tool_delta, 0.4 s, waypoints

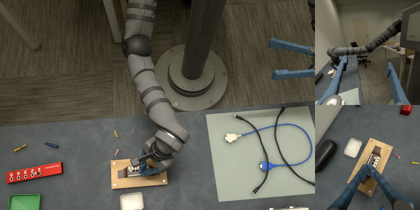R -57 946 83, -36 88 -30, -64 0 77, 0. L 343 707 390, -99 7 15, 17 29 94, 124. Camera 1001, -1 95 32, 100 1 0

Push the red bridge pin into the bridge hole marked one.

R492500515500500500500 L500500500
